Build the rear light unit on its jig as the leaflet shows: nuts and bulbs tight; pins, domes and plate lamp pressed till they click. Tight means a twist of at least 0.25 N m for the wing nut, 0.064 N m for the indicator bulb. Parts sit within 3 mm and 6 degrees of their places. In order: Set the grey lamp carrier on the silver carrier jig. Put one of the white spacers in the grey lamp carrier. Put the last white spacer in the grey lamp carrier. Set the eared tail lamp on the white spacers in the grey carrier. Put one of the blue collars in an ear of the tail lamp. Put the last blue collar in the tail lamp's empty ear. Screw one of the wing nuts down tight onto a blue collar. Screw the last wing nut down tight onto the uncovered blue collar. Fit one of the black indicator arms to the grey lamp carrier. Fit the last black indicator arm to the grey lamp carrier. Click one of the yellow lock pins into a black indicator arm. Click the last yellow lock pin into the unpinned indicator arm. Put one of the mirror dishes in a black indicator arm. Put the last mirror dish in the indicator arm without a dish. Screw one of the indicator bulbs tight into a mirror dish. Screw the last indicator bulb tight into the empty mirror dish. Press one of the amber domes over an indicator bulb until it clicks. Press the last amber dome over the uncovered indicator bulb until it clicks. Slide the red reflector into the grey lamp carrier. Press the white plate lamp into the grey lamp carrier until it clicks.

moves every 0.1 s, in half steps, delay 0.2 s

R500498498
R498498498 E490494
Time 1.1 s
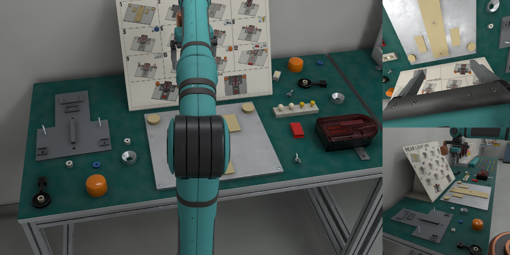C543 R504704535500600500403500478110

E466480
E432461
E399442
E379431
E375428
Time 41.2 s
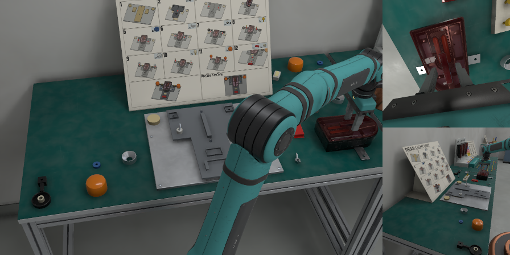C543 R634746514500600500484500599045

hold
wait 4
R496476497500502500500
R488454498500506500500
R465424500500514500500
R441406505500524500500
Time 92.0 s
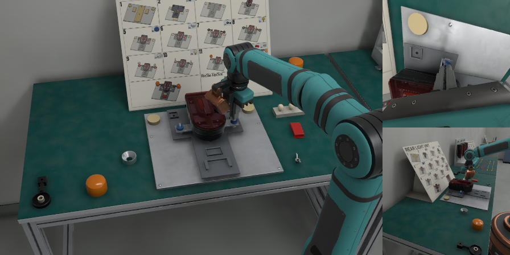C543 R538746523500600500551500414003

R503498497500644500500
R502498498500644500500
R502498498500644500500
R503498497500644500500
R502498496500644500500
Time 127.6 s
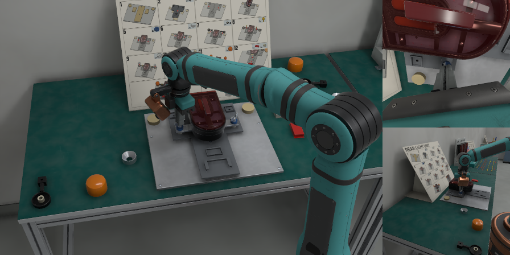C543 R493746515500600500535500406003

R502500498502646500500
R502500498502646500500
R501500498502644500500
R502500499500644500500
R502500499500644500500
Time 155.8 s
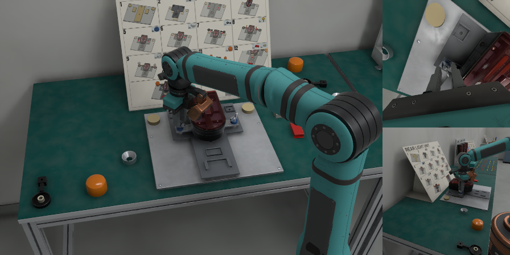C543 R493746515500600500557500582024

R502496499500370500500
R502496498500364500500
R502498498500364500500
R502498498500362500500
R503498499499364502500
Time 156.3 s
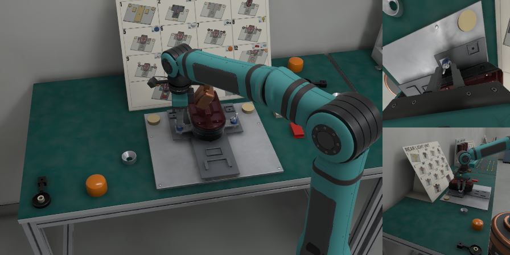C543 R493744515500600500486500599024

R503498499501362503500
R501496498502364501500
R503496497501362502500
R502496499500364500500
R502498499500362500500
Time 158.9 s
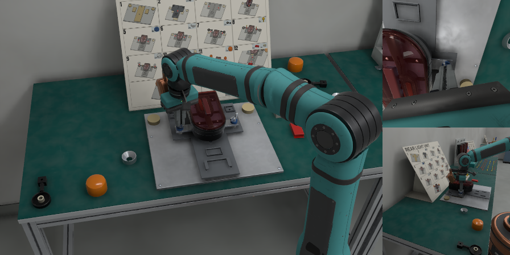C543 R493747514500600500412500453005

R503498499500600500500
R502498499500604500500
R502498498500600500500
R502498498500574500500
R502498498500544500500
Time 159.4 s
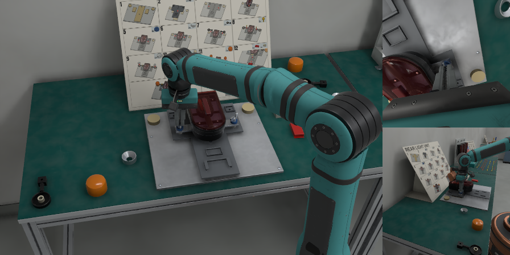C543 R493747515500600500400500503005

hold
R502498499500510500505
hold
hold
hold
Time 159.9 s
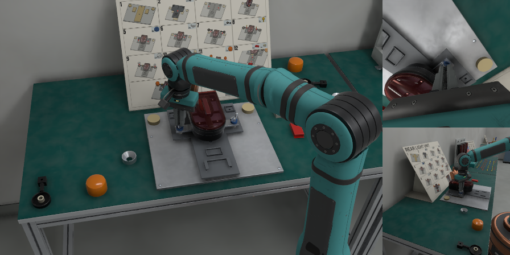C543 R493747514500600500406500534006

hold
R502498499500548500500
R502498499500584500500
R502496499502584499505
hold
R502496499500526500505
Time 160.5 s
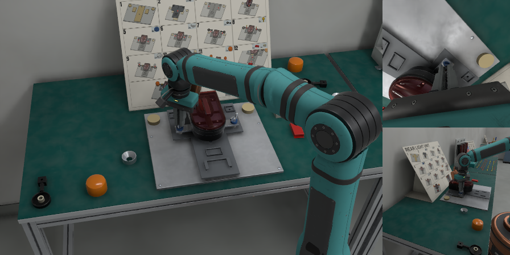C543 R493747515500600500413500550008

R502498499500512500505
hold
R501498499500506500505
hold
hold
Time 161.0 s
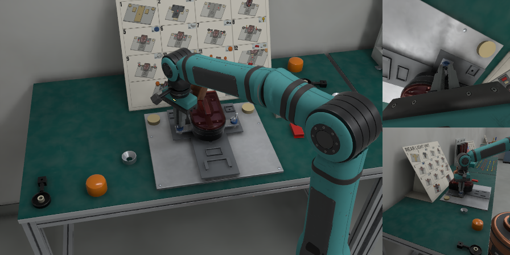C543 R493747515500600500426500568010

hold
R501498499500504500514
hold
hold
hold
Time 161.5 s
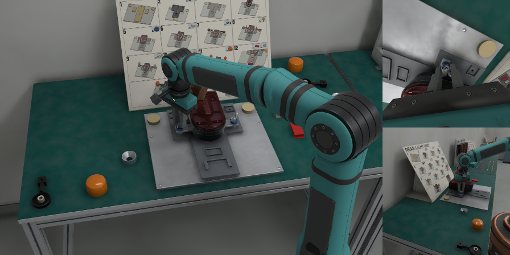C543 R493747515500600500427500569024

hold
hold
R500476497501498501500
R496458496501492501500
R479448487500472500500
R458454476500448500522
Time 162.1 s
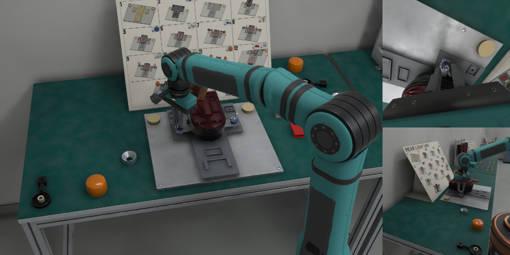C543 R493746515500600500428500569024

R432472464500420500500
R411488455500398500500
R397500447500382500500
R391504445498376501500
R390506443498374500500
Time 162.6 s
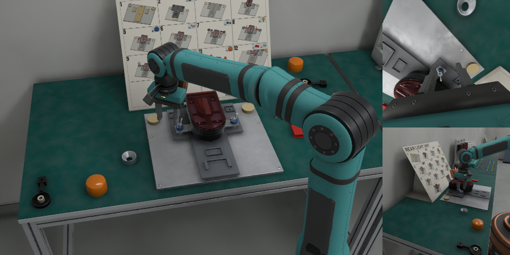C543 R482740509501600500405500530046

R391506444498374502500
R390506443500372502500
R391506444499372502500
R389506444499372502500
R389506444499372502500
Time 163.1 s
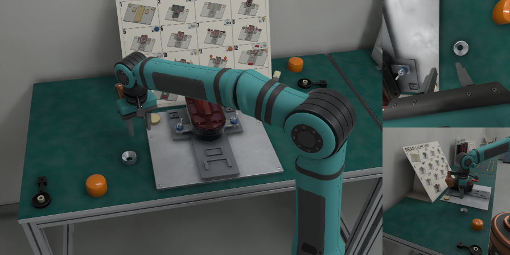C543 R460741498501600500415501447046

R390508444499374501500
R392508444498374501500
R391506444499374503500
R390506444499372502500
R391506444498372502500
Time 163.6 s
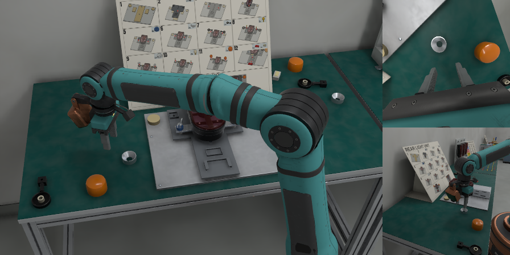C543 R438743488501600500485500401046

R390508445500372500500
R390508444500374500500
R389506444499374502500
R390506443499374502500
R393506445499374501500
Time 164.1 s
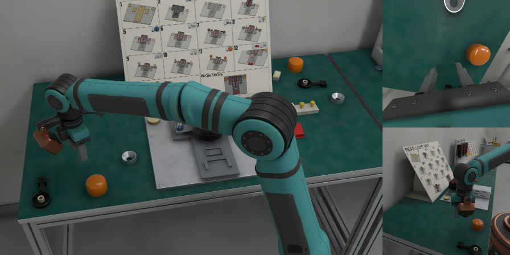C543 R416745477501600501566500425046

R398510447500380500500
R407514451500392500500
R427520463500414500500
R447522473498438500500
R470516483498464500500
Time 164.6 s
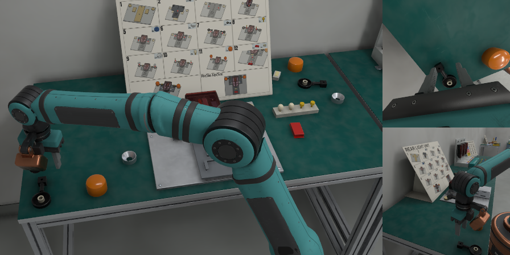C543 R395747467500600500600500497046

R487506491500482502500
hold
hold
hold
hold
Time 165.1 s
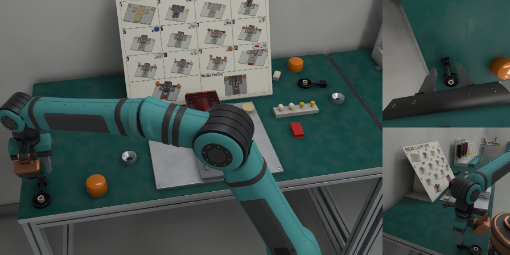C543 R390750464500600500598500519046

hold
R500512498
R501526496500498500500
R501540496
R501546496
R502540498
R502532498
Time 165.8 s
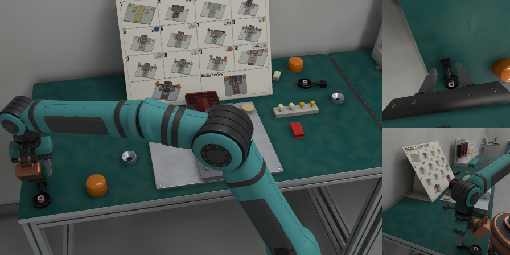C543 R390754464500600500598500519046

hold
R502506498
hold
R502498498500500500460
R502498498500500500460
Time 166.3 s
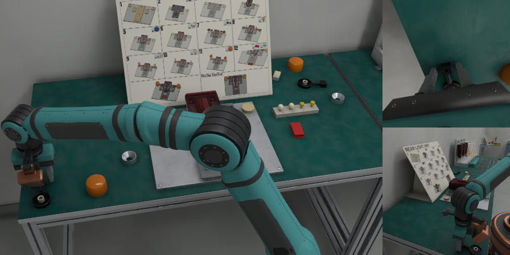C543 R390760464500600500598500519046

R502498498500500500462
hold
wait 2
R506472501500502500500
R511446506500504500500
R529418518500512500500
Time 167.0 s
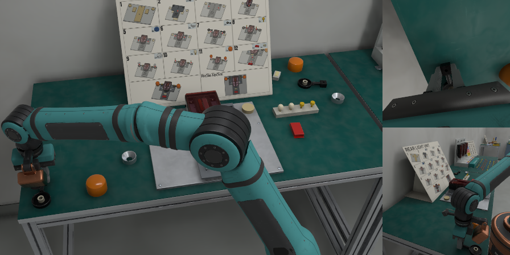C543 R390760464500600500598500519023

R551406534500522500500
R576414554500534500500
R597430569500544500500
R609456577500550500500
R615474580500552500500
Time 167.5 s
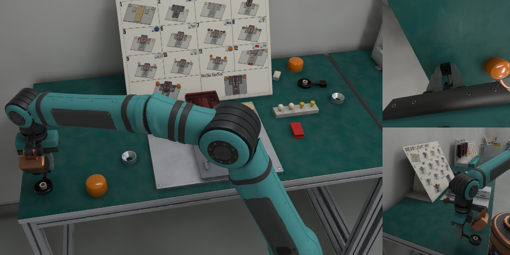C543 R396747469500600500600500509023

R617490582500554500500
R618496582502554500500
R617500582502554500500
R617502581501554498500
R617502582500554500500
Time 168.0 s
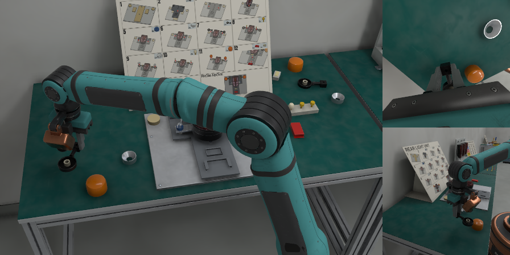C543 R418742484499600499597500474023

R618502582500554500500
R618502583500552500500
R617502583502552499500
R616504581502552499500
R618502581502554499500
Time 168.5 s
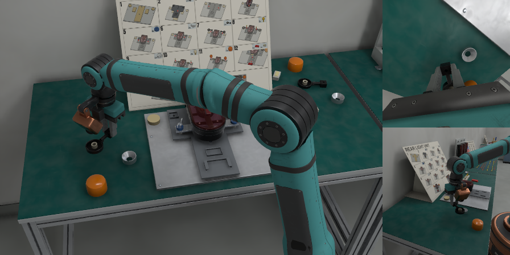C543 R441743501499600499581500441023

R618504581501554499500
R617502582501554499500
R617506581500554500500
R616508582500552500500
R611510577500550500500
